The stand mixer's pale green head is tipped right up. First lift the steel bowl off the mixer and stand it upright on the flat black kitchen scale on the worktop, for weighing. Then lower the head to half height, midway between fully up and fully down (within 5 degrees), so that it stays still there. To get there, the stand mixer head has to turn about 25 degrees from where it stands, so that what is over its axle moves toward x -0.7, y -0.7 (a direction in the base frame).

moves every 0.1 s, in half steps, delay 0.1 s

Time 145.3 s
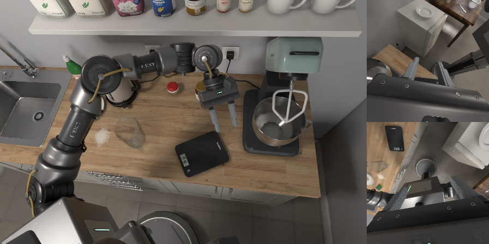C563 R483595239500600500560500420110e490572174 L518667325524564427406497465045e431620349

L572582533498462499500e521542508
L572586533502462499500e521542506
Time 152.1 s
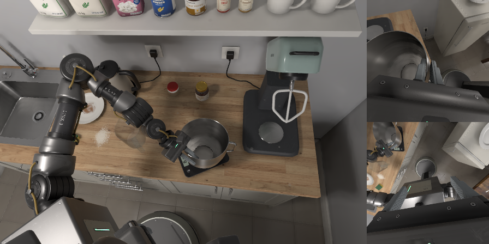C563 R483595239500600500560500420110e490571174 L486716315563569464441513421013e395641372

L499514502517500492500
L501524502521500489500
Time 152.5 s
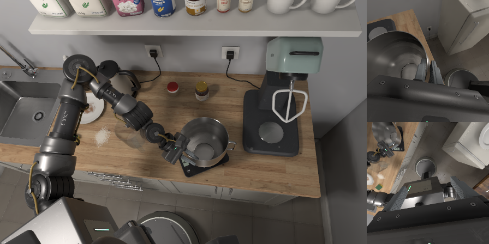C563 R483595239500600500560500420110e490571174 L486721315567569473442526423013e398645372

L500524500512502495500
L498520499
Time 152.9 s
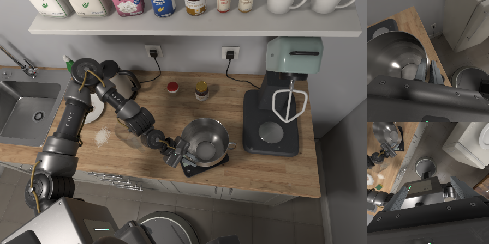C563 R483595239500600500560500420110e490571174 L486727316568569476442531425013e400649373

L500500500502500499500
hold
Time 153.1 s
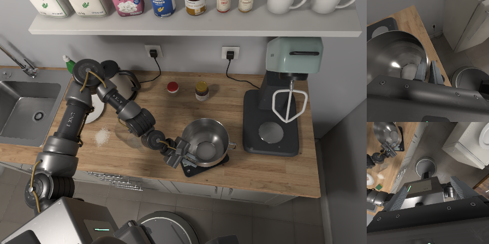C563 R482595239500600500560500420110e490571174 L486727316568569477442532425028e400649373

hold
hold
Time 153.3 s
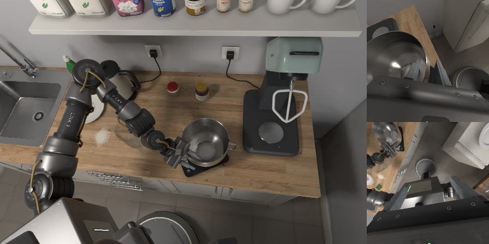C563 R482595239500600500560500420110e490571174 L486727316568569477442532425037e400649373

hold
hold
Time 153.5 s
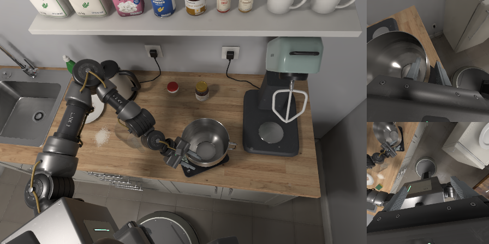C563 R482595239500600500560500420110e490571174 L486727316568569477442532425037e400649373

hold
hold
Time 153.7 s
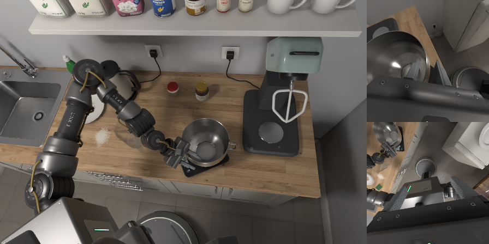C563 R482595239500600500560500420110e490571174 L486727316568569477442532425037e400649373

hold
L500502500
hold
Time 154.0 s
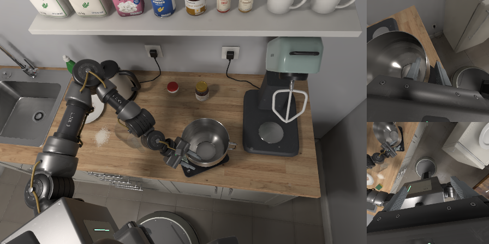C563 R482595239500600500560500420110e490571174 L486727316568569477442532425037e400650373

L500502500
hold
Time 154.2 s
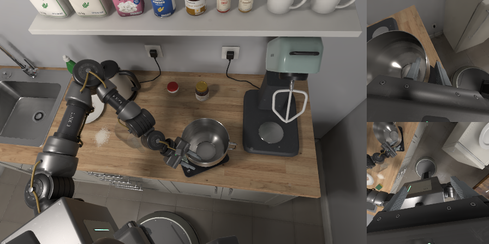C563 R482595239500600500560500420110e490571174 L486727316568569477442532425037e400650373

hold
L491482502e485496502
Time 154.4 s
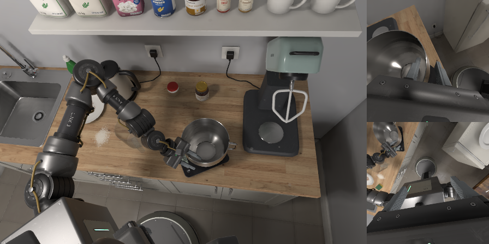C563 R482595239500600500560500420110e490571174 L486728316568569477442532425037e400650373

L480462505e461490506
L462442511
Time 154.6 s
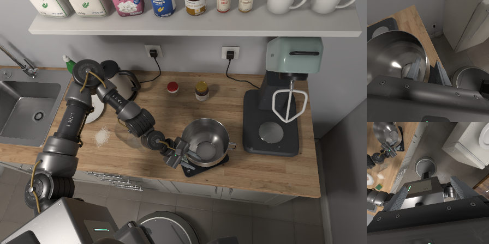C563 R483595239500600500560500420110e490572174 L485725316568569477442532425037e396649373

L457426514500498500500
L489412518485484500500
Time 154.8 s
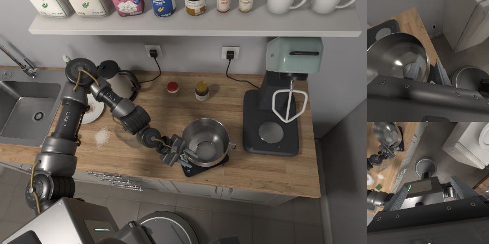C563 R483595239500600500560500420110e490572174 L482721317568569477442532425037e393647373

L529408522467466500500
L562414531455452499500e503460490
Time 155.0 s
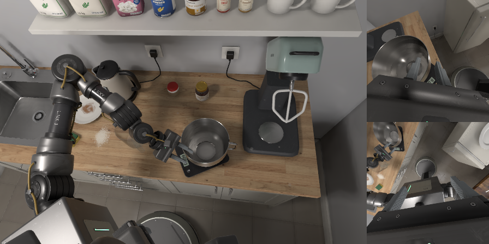C563 R482595239500600500560500420110e490572174 L481709319571567478449527418037e386640372

L580424535451444498500e523466490
L585426539449442497500e532472490
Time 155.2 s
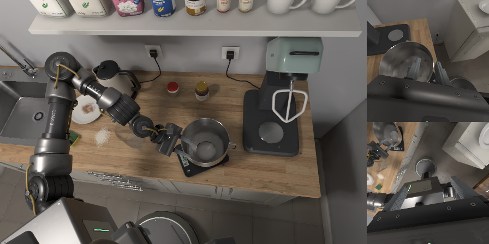C563 R482595239500600500560500420110e490572174 L486702322574564479461516409037e387637372

L583428540448444495500e532472488
L582424542446444492500
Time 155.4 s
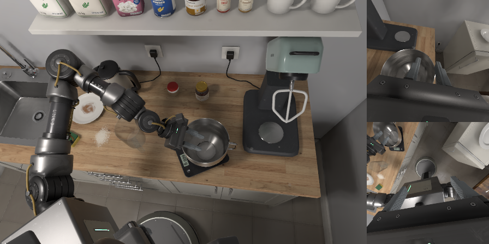C563 R483595239500600500560500420110e490572174 L497692327580559485487493401037e392633370

L578426541446446492497
L580428542444446492500
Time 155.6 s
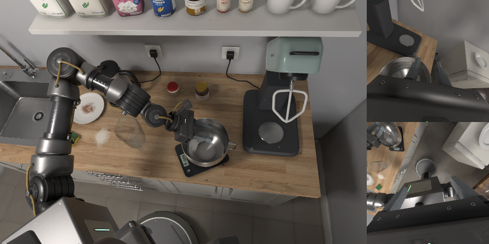C563 R482595239500600500560500420110e490572174 L504686331583555489502478402037e394631369

L580428542445446490495
L580428542443448487500e549478480
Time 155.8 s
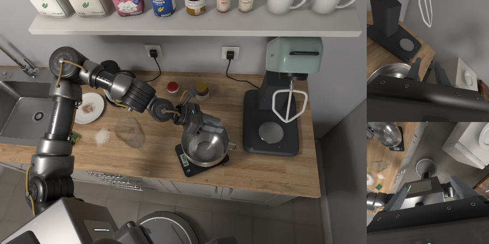C563 R482595239500600500560500420110e490572174 L513678335586551495520458411034e399629368

L580426544442448485500
L578426543442448485500
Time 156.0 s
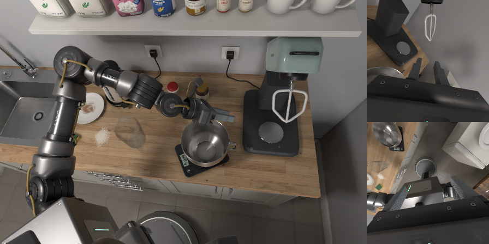C563 R483595239500600500560500420110e490572174 L524668341589546504536435433032e407626364

L576428543442450483497
L578426543441450480500
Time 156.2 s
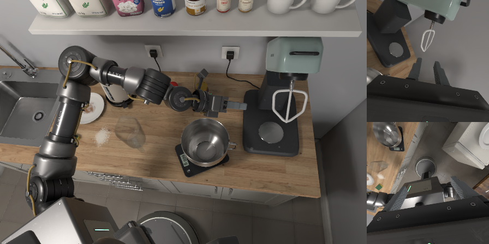C563 R482595239500600500560500420110e490572174 L530662345590543509541424450032e410625363

L578428543442450478500e568488462
L578428543440450476500e571488457
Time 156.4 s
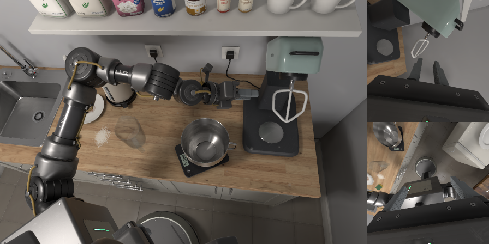C563 R482595239500600500560500420110e490572174 L540652351590539519542411483029e420624358

L576426543441450474500
L570432541445454473500
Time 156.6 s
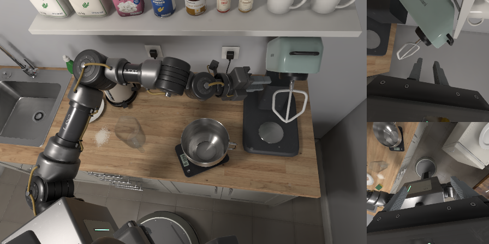C563 R482595239500600500560500420110e490572174 L546646354590536525537407503029e424623355

L563440537451458473500
L548456531462466478500
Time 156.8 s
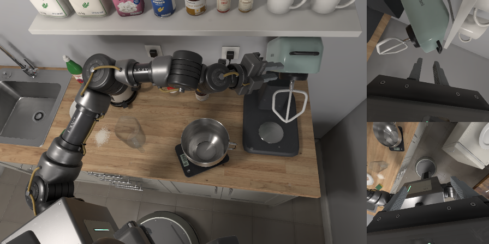C563 R482595239500600500560500420110e490571174 L556637360588533535521408534029e436623347

L529474522477478486500
L513488512487490493500
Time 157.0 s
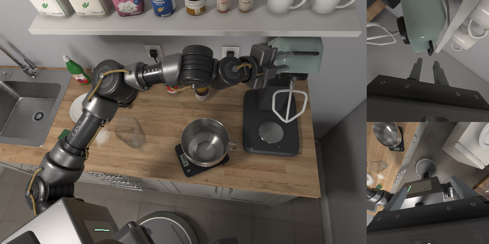C563 R483595239500600500560500420110e490571174 L561633363586532540510412547029e441623343

L503496505497496497500
hold
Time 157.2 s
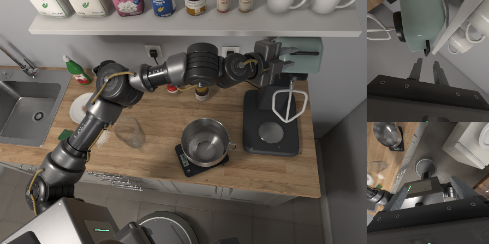C563 R483595239500600500560500420110e490571174 L562632364585531541507414550029e442623343

hold
L513506505
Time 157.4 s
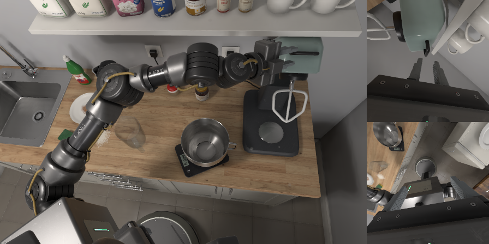C563 R482595239500600500560500420110e490571174 L562632364585531542507414550029e442623342

L528512513500500500497
L541518519
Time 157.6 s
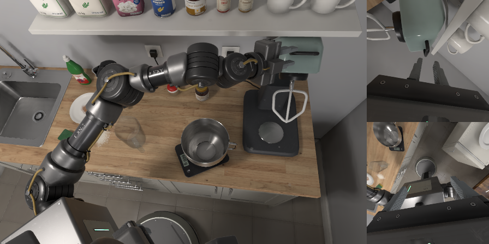C563 R482595239500600500560500420110e490571174 L563632364585531542507414550029e443624342

L550520523
L546520522
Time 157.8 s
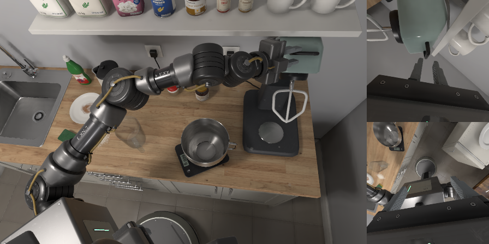C563 R482595239500600500560500420110e490571174 L567634366585531542507414550026e447626339

L537516518
L528510513
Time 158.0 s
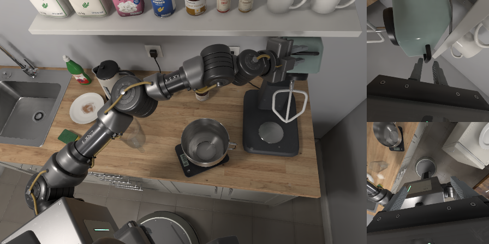C563 R483595239500600500560500420110e490571174 L573637370585531542507414550026e454629331

L518506509
L509502504
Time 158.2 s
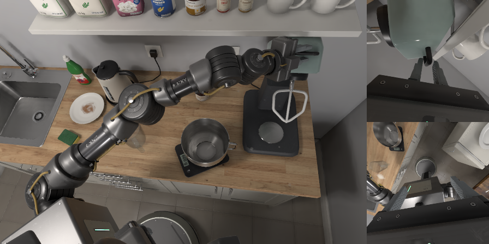C563 R483595239500600500560500420110e490571174 L575638371585531542507414550026e457630328

hold
hold
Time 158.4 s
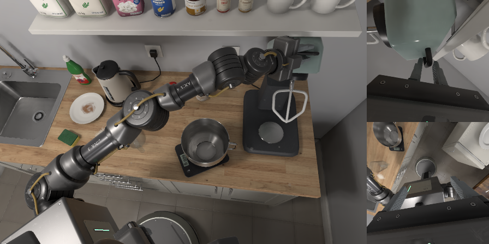C563 R483595239500600500560500420110e490571174 L577639371585531542507414550026e459631325

L498500501500500500475
hold
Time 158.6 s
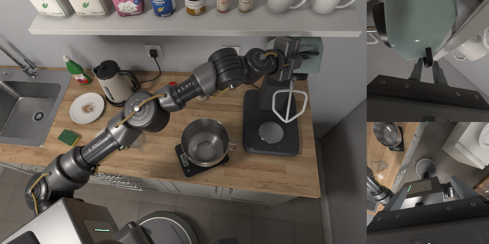C563 R482595239500600500560500420110e490571174 L577639371585531542507414550026e459631325

L500498500
hold
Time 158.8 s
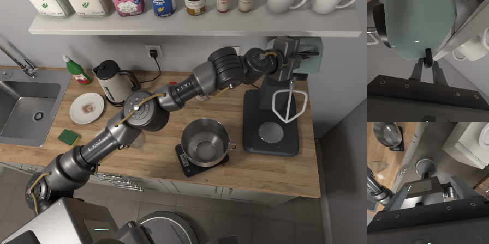C563 R482595239500600500560500420110e490571174 L576639371585531542507414550012e459632325

hold
hold
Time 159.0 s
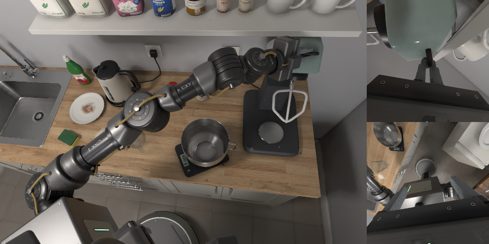C563 R482595239500600500560500420110e490572174 L576639371585532541508414550011e459631324

hold
hold
L501502490505500497500
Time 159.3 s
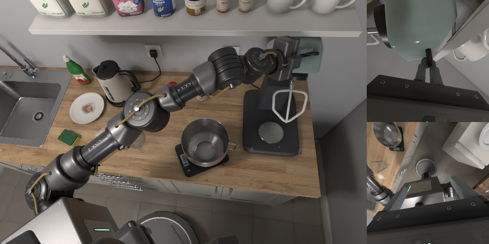C563 R482595239500600500560500420110e490572174 L576639371585532541508414550011e459631324

L497510479509500496500
L497518464511500497500
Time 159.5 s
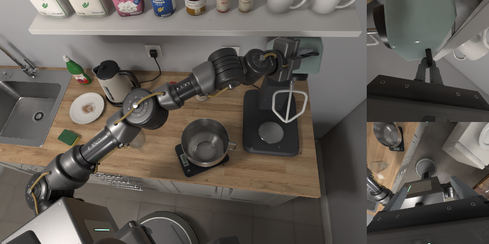C563 R483595239500600500560500420110e490571174 L576640370585530543507412547011e456631329

L495526455511500497500e479504534
L494532451514500495500
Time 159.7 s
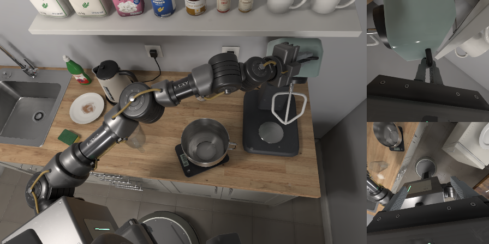C563 R483595240500600500560500420110e490572174 L576642366585527544507410542011e454632333

L494534451514500495500
L496536453514502495500
